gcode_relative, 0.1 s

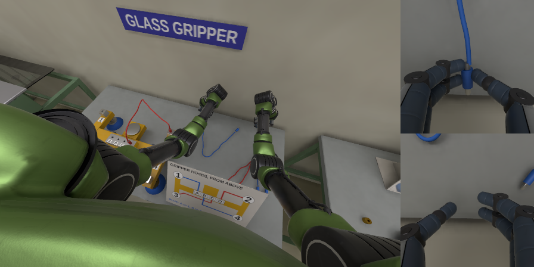R 665 -202 893, 0 1 -100, -11 99 1, 28, tips 0 -23 145, 12 22 146, -12 22 146. L 660 164 865, -1 -2 -100, 7 100 -2, 7, tips 0 13 144, 12 -11 146, -12 -12 146. Base. Camera 99 20 1620, 47 15 -87, 31 -95 0

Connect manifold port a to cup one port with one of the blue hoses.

T1 G91 G1 X-3.4 Y16.8 Z0.4 A-0.1 B0.0 C0.2 S28.0
T2 G91 G1 X1.5 Y14.2 Z2.5 A0.0 B0.0 C0.0 S0.0
